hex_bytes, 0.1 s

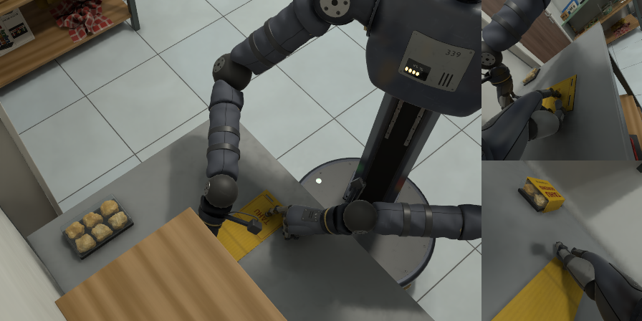R -74 1308 495, -1 100 0, -56 -1 -83, 0, tips 64 96 80, 23 81 105, 4 89 112, -14 78 106, -32 68 91. L 144 1314 587, -21 98 -3, 92 18 -35, 0, tips 32 -78 94, 30 -117 118, 5 -40 64, -10 -38 59, -22 -38 55. Base. Camera 1309, 1 86 51, 100 -1 0

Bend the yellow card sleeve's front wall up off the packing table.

8017F37B181E80A800FFF800800800800800800800800800800800800800800800800800800800800800FEC800800800801811804800800800800800800800800800800800800
